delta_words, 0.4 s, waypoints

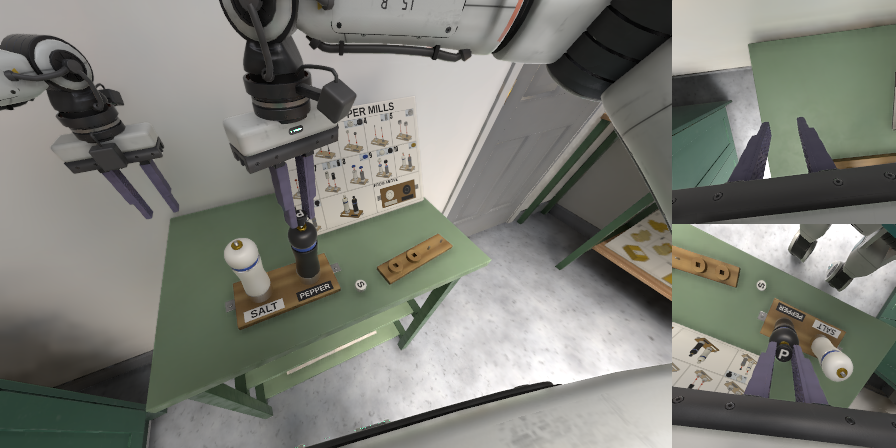R -61 262 272, 0 100 0, -78 0 -63, 23. L -380 328 360, 0 100 0, 91 0 41, 40. Base. Camera 469, 0 72 69, 100 0 0

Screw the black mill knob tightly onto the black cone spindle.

R cw 18 close 6 L right 0 tipaway 0 B500500500
